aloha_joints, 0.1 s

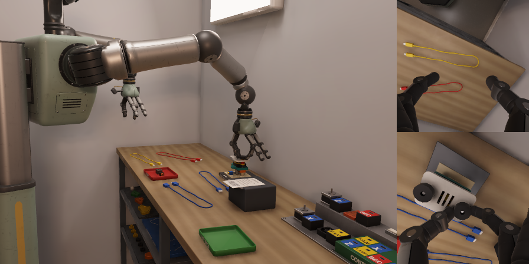R joints 105 27 -129 66 -65 25 -150, 658 -293 104, 0 0 -100, 16 -99 0, 20, tips 0 -21 144, 23 98 133, 0 17 146, -23 98 133. L joints 126 50 -124 110 -77 19 56, 502 301 211, 0 0 -100, -1 100 0, 70, tips 0 44 145, 23 -102 129, 0 -43 147, -23 -103 129. Torso joints 772. Base. Camera -401 -1272 431, 64 75 -16, 76 -64 2
[2.206, 0.864, -2.171, 1.916, -1.344, 0.338, 0.978, 0.55, 0.000, 0.044, 0.145, 0.023, -0.102, 0.129, 0.000, -0.043, 0.147, -0.023, -0.103, 0.129, 1.837, 0.467, -2.255, 1.144, -1.140, 0.442, -2.612, 0.16, 0.000, -0.021, 0.144, 0.023, 0.098, 0.133, 0.000, 0.017, 0.146, -0.023, 0.098, 0.133, 0.772, 0.000, 0.000, 0.000]

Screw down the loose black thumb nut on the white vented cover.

[2.206, 0.864, -2.171, 1.916, -1.344, 0.338, 0.978, 0.56, 0.000, 0.044, 0.145, 0.023, -0.103, 0.129, 0.000, -0.043, 0.147, -0.023, -0.103, 0.129, 1.809, 0.486, -2.186, 1.132, -1.183, 0.401, -2.361, 0.03, 0.000, -0.011, 0.141, 0.023, 0.092, 0.139, 0.000, 0.003, 0.141, -0.023, 0.092, 0.138, 0.772, 0.000, 0.000, 0.000]
